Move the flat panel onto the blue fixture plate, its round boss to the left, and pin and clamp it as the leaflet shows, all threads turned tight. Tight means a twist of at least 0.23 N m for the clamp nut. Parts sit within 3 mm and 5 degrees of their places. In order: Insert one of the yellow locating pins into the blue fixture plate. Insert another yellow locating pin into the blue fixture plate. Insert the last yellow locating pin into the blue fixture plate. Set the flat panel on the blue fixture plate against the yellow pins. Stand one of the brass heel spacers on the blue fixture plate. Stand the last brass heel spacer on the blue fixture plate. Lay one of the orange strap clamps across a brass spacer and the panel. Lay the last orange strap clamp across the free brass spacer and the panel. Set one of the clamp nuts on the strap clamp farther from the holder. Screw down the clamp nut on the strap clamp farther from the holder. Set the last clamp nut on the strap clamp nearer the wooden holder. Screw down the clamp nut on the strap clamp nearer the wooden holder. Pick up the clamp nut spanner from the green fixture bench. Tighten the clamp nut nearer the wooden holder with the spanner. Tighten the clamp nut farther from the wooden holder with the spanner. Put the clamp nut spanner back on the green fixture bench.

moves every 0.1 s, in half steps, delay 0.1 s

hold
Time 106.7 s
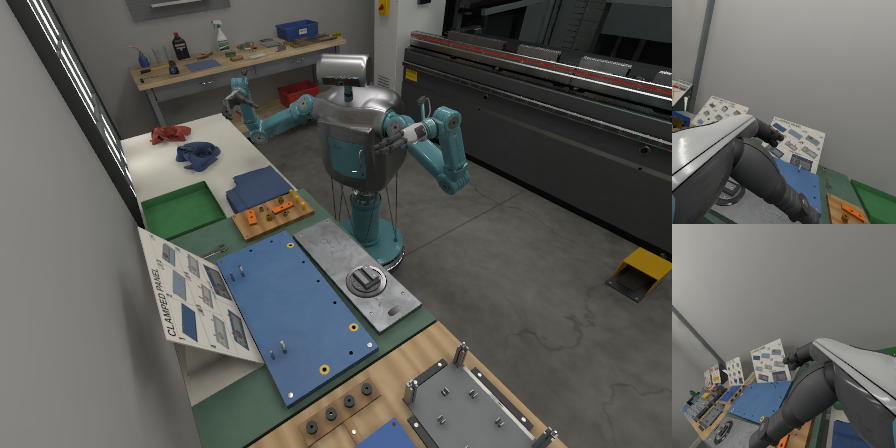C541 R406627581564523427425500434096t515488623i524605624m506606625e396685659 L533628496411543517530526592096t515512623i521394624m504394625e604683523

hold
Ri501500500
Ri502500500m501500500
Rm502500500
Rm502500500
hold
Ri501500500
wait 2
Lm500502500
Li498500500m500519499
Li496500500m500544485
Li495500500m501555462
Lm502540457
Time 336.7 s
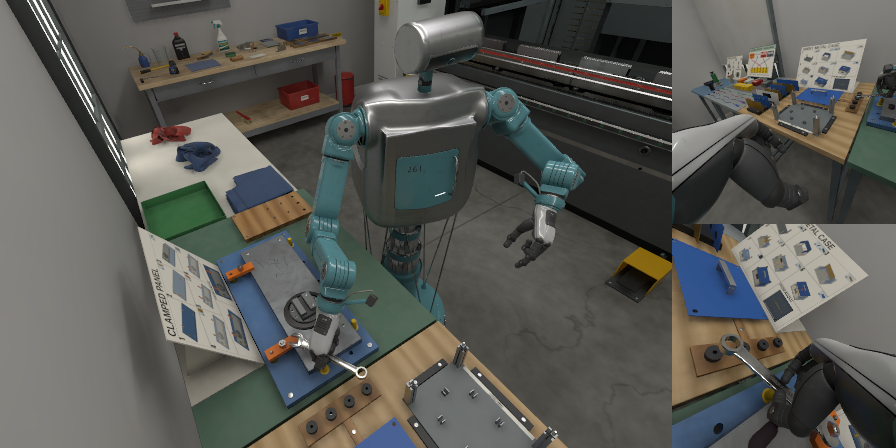C541 R487695355499600501450500414005t518532607i519559609m506544567e485669444 L609664406450587500499500600037t515489624i515418626m506456574e674655481

hold
hold
R500500500
hold
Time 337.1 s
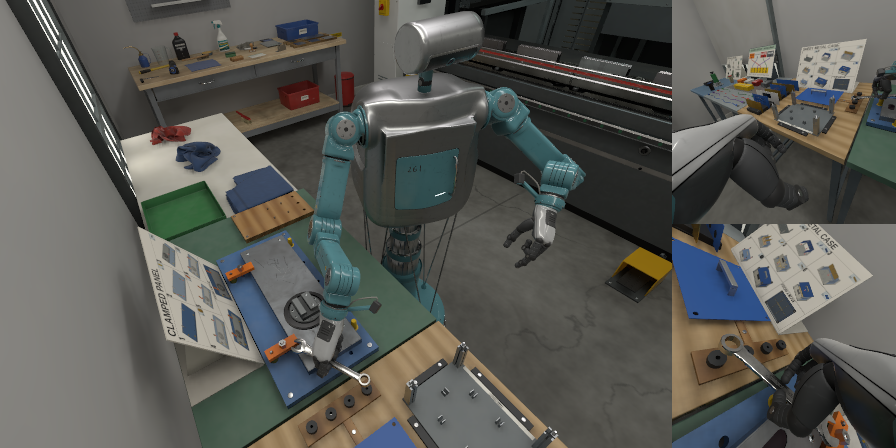C541 R488697354499600500450500414005t518532607i519559609m506544567e485669444 L609664406450587500499500600037t515489624i515418626m506456574e674655481

hold
hold
R489504503499500497500
R481508505
R478508506499502497500
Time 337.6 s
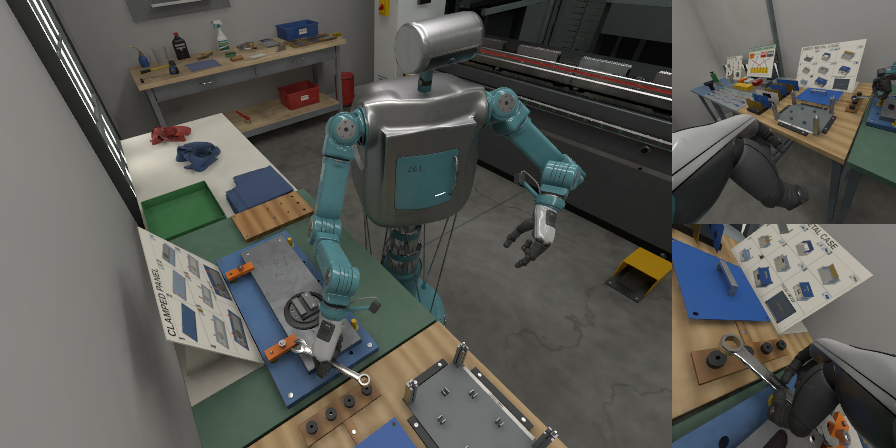C541 R487697354500600500450500414005t518532607i519559609m506544567e485669444 L609664406450587500499500600037t515489624i515418626m506456574e674655482

R483504506
R486500503
R489498503
R489500503
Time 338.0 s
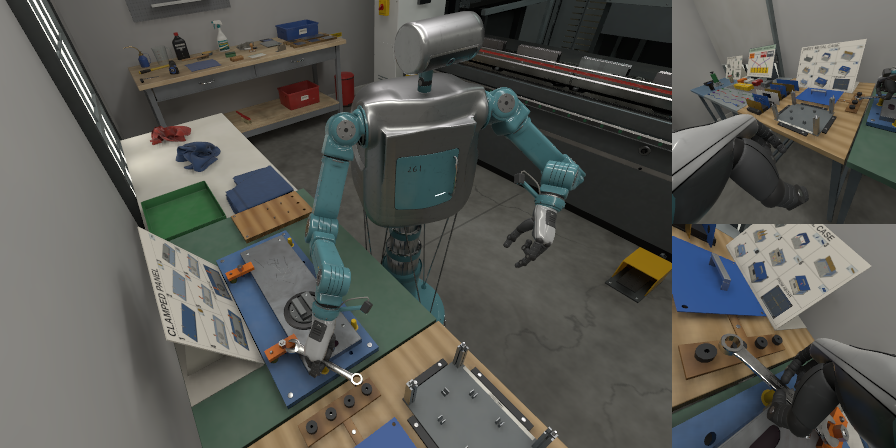C541 R483698355501600500449500414005t518532607i519559609m506544567e482670446 L609664406450587500499500600037t515489624i515418626m506456574e674655482

R491500504
R489498503
R489498503
R488500505
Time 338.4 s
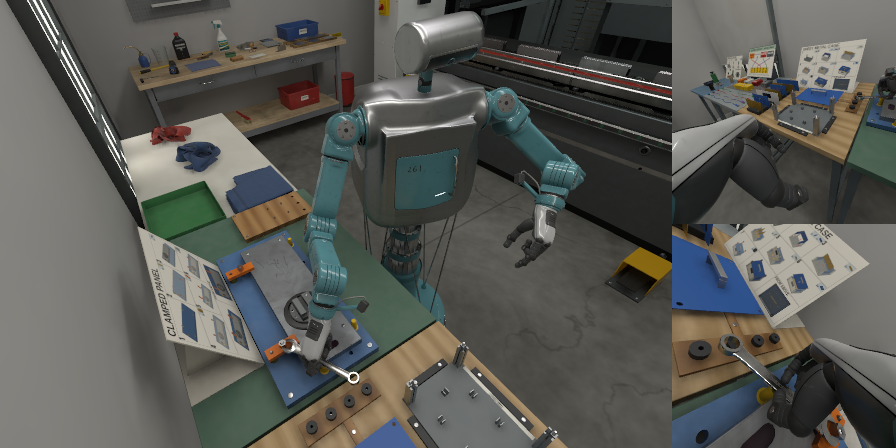C541 R482698355501600500449500414005t518532607i519559609m506544567e481670446 L609664406450587500499500600037t515489624i515418626m506456574e674655482

R488500505
hold
hold
hold
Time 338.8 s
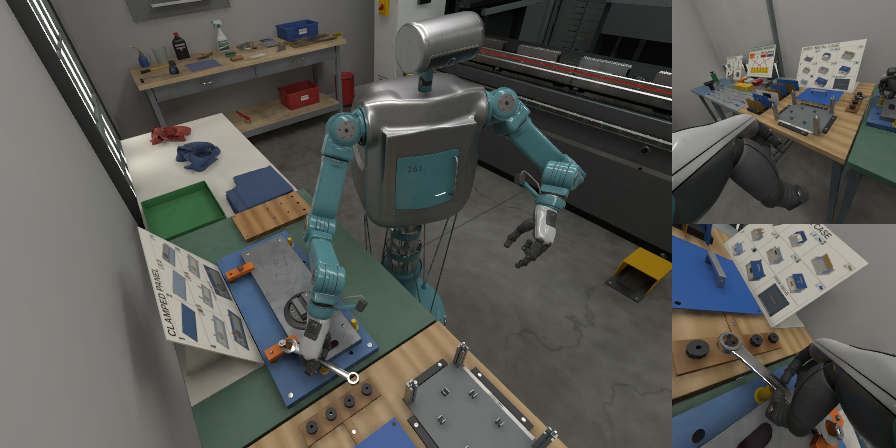C541 R481698356501600500449500414005t520531607i519559609m506544567e481670447 L609664406450587500499500600037t515489624i515418626m506456574e674655482

R491500504
R488500505
hold
hold
hold
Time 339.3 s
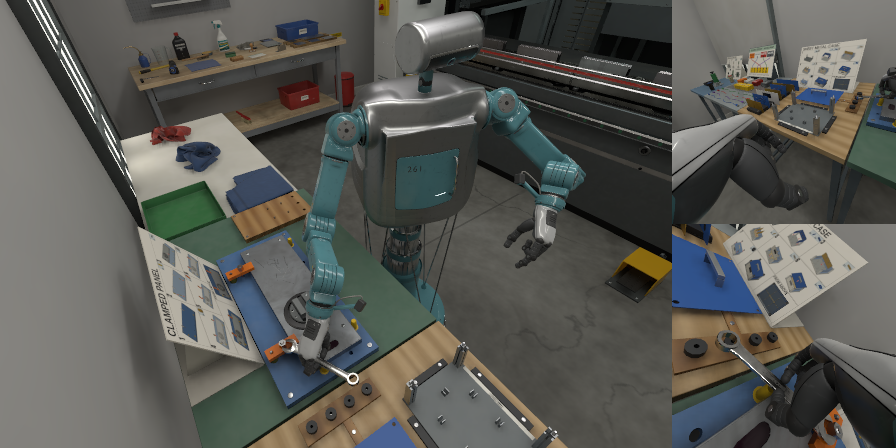C541 R480698356501600500449500414005t520531607i519559609m506544567e480670447 L609664406450587500499500600037t515489624i515418626m506456574e674655482

R502500501500500500500
R510500499
R521498496498498499500
R527496493
R527492493498498499500t498502497m500500501
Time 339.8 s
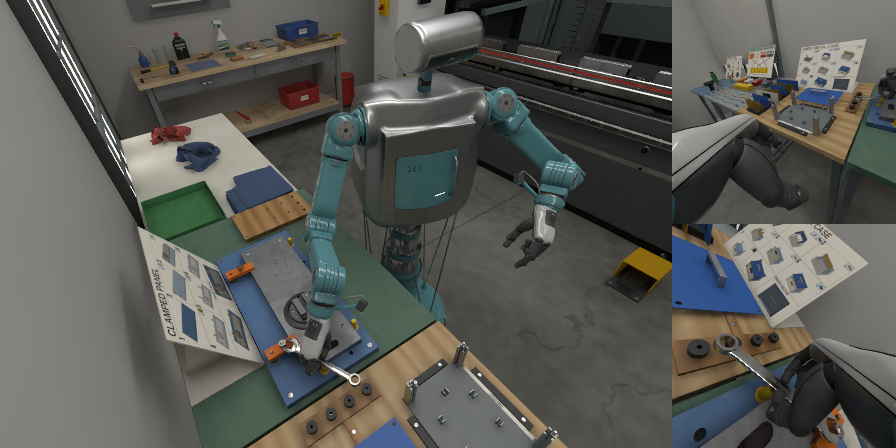C541 R482698356502600499450500414005t519531607i519559609m506544567e481670447 L609664406450587500499500600037t515489624i515418626m506456574e674655481

R522492494t498503497i501493496
R514494497
Rt499504497i501492495m500501499
R500498500
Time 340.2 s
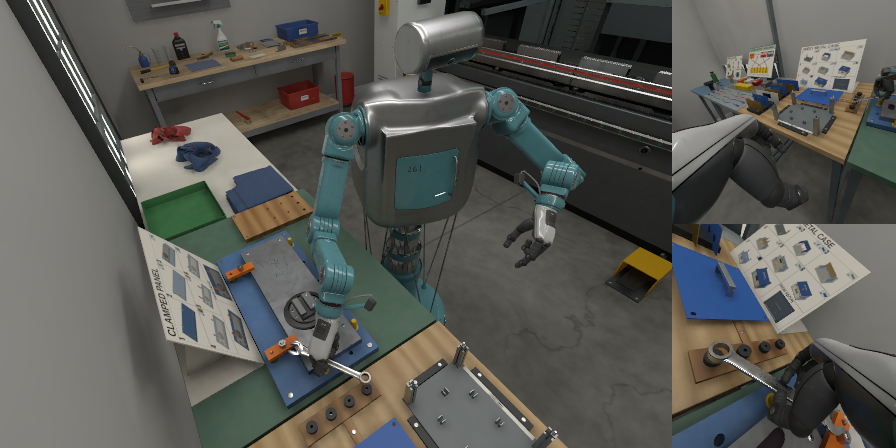C541 R487697354502600498450500413005t517532607i519559609m506544568e484670445 L609664406450587500499500600037t515489624i515418626m506456574e674655481

Rt499505496m500500497
hold
Rt500506496i502491496m500500497
hold
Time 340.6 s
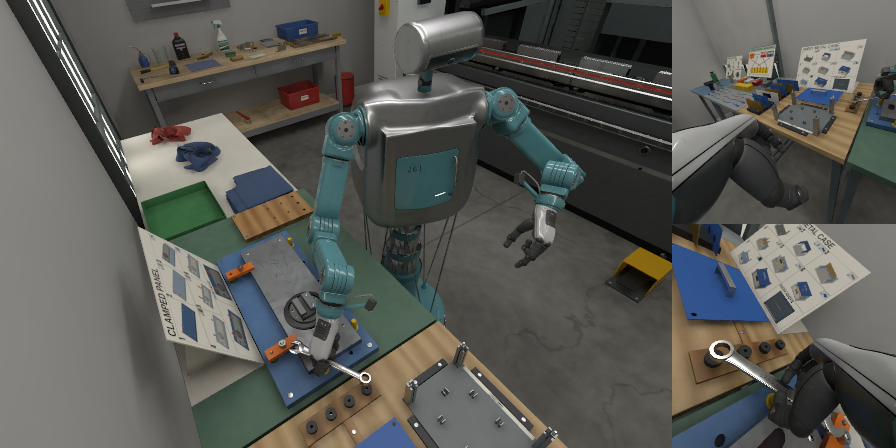C541 R487697354502600499450500413005t517532607i518558609m506544565e484670445 L609664406450587500499500600037t515489624i515418626m506456574e674655481

hold
R502488501
R502474504
R499464513500504500500
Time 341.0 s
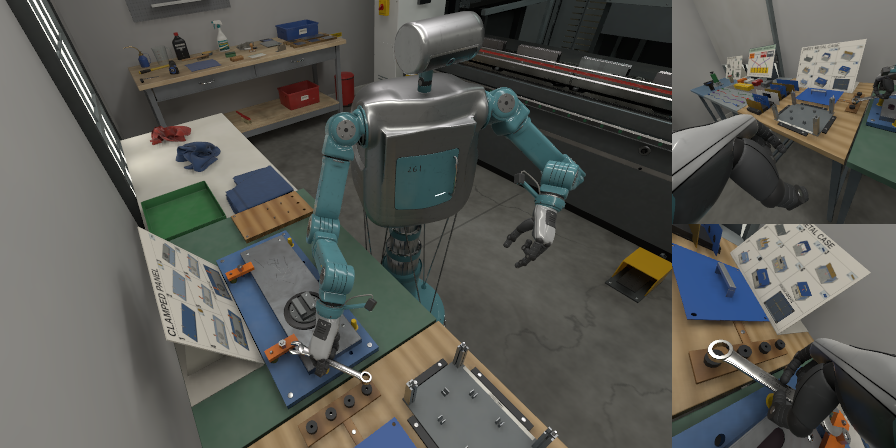C541 R487696354502600499450500413005t518532607i520558609m506544563e484670445 L609664406450587500499500600037t515489624i515418626m506456574e674655481

R492464530500510500500
R474476559502522501500
R455490587502534501500
R445500600501540503500
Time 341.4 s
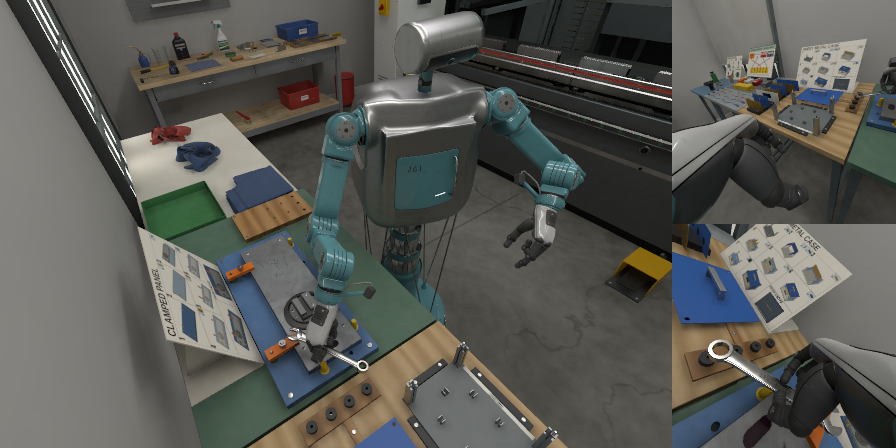C541 R485690361502600498444500417005t518532608i520558609m506544563e483671448 L609664406450587500499500600037t515489624i515418626m506456574e674655482

R445502604501540503500
R446502603502540504500
R446500603502542504500
R445500604502542504500e485514568
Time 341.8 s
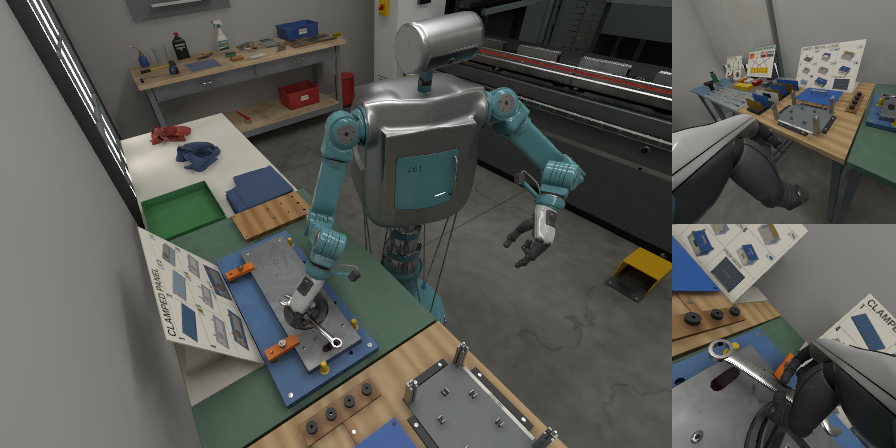C541 R473689382500600498423498436005t518532608i520558609m506544563e480677462 L609664406450587500499500600037t515489624i515418626m506456574e674655482

R445502604501540503500e487510569
R443502603501540503500e491508569
R442502601503542502500t500507495i500493496m500501499e496506565
R438502589503542502500
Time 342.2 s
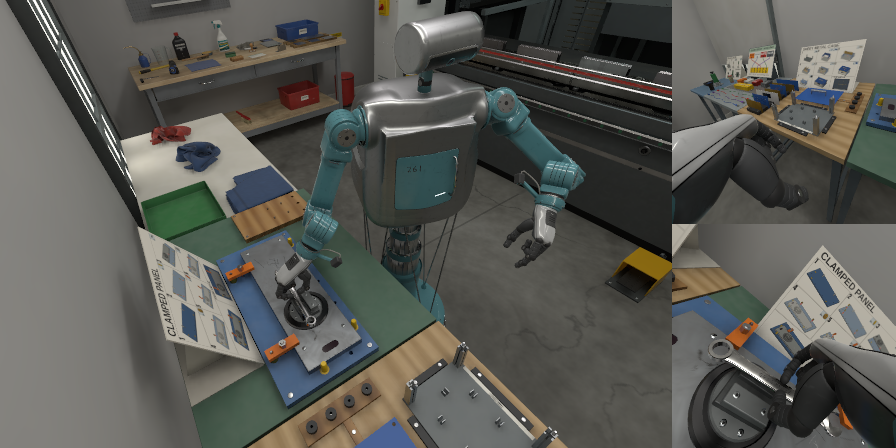C541 R462690404498600498408497461005t518532608i520558609m506544563e477679477 L609664406450587500499500600037t515489624i515418626m506456574e674655481

R433502577502540504500
R427502573502540504500e513504533
R428502571501540503500e518506529
R448514564501532503500
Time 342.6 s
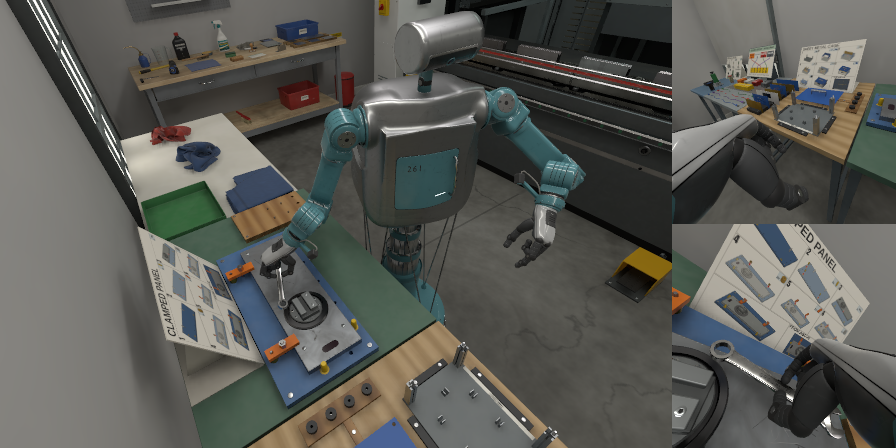C541 R448690421496600500401496489005t517532607i519558609m506545562e478680487 L609664406450587500499500600037t515489624i515418626m506456574e674655482

R472530555501520503500
R497544545502510501500
R512548535
R517542526
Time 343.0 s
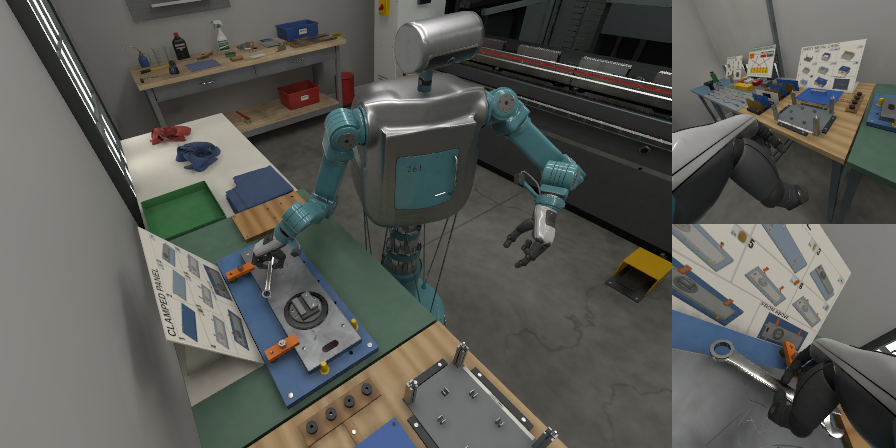C541 R441695433495600500400495506005t517532607i519558609m506545562e483681495 L609664406450587500499500600037t515489624i515418626m506456574e674655482

R514532520
R509522512
R505516508
R502514504
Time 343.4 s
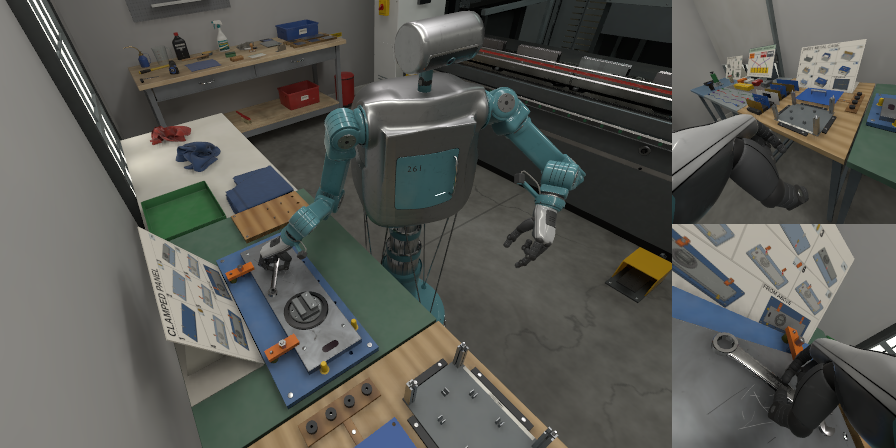C541 R443702437495600500400495506005t517533606i518560609m506545562e488680502 L609664406450587500499500600037t515489624i515418626m506456574e674655482

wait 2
Rt500502499i501495498
Rt500500501i500499500
Rt500499500i500501500
R502510501t500498500i500501500
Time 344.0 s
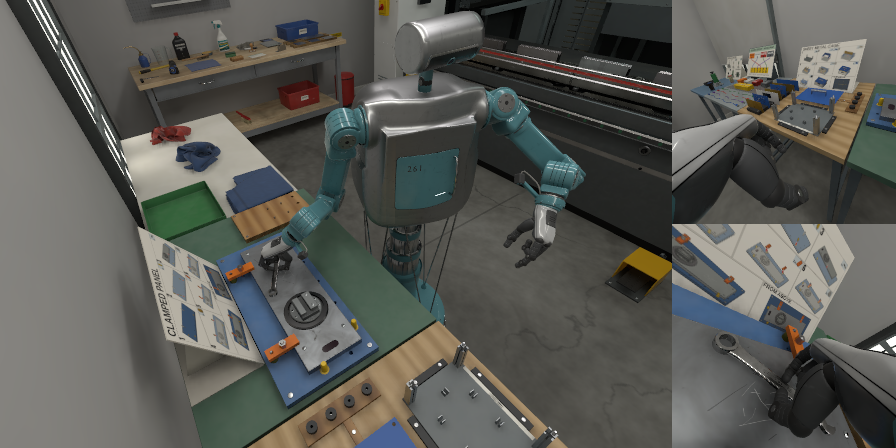C541 R444703437494600500400494506005t517534605i518561609m506545562e488680503 L609664406450587500499500600037t515489624i515418626m506456574e674655482

Rt500497500i500502500
Rt500496501i500503501
Rt499491502i498510501m500499504
Rt497487501i497516500m500499506
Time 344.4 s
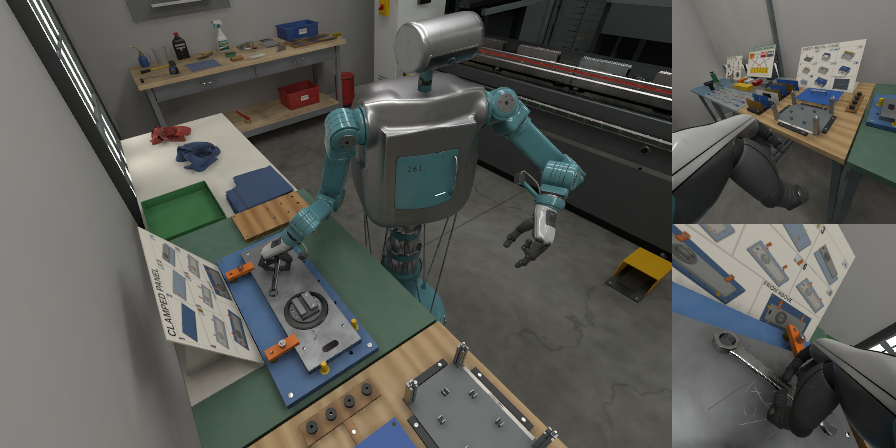C541 R444703437494600500400494506009t517530605i519562608m506545562e489680503 L609664406450587500499500600037t515489624i515418626m506456574e674655482

Rt498487502i497516499m500500506
Rt499488501i498512498m500500506
Rt501490501i500502499m500500505
Ri500496500m500499505
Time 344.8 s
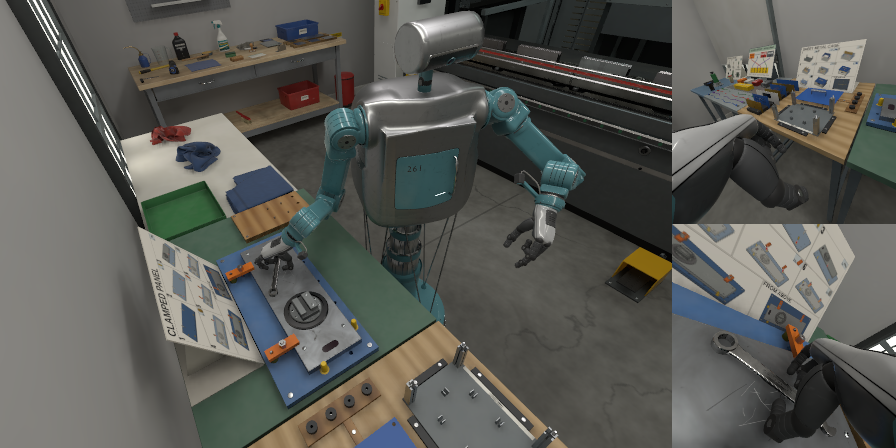C541 R443703437495600500400495506027t515520606i516579607m506545569e488680503 L609664406450587500499500600037t515489624i515418626m506456574e674655482

Rt501493500i500494501
Ri500496501
Rt502494499
Ri500499500
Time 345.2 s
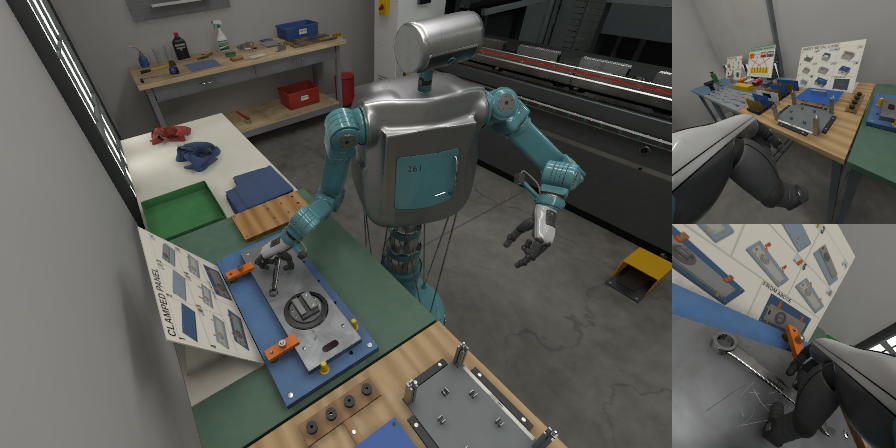C541 R443703437495600500400495506027t515517607i516575608m506544574e488680503 L609664406450587500499500600037t515489624i515418626m506456574e674655482

Rt502495499
Rt502496499
Rt503496499
hold
R503504499t503497499
R503494499
R502480497
R502464497501498503500t499501499e483498490
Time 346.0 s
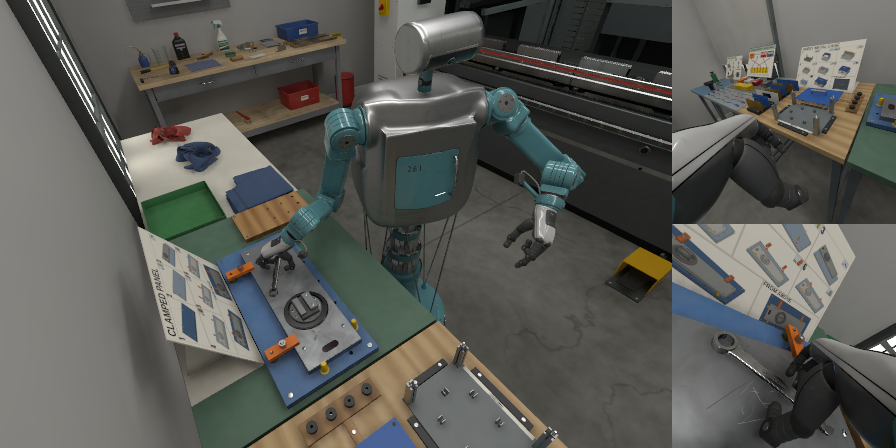C541 R444702437495600501400495506029t518515607i516574608m506544574e488680503 L609664406450587500499500600037t515489624i515418626m506456574e674655482

R507462497499494502500t499505499i501495500e479498492
R512468495500488500500t499511499e485498498
R513480494500488500500t499505500i500495500
R508490495t500503500i500497500
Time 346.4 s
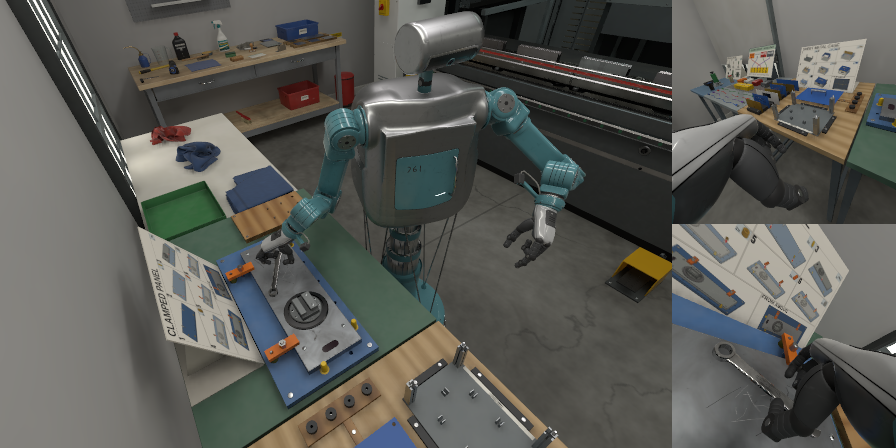C541 R446695437494600500400494500020t517522606i517570608m506544574e485680501 L609664406450587500499500600037t515489624i515418626m506456574e674655481

hold
Rt500501500
Rt500499500
Rt500502499i501496499m500500499
Rt500502500i500499500m499500500
Rt500502500i500498500m500500499
Rt500501501i499502501m500500501
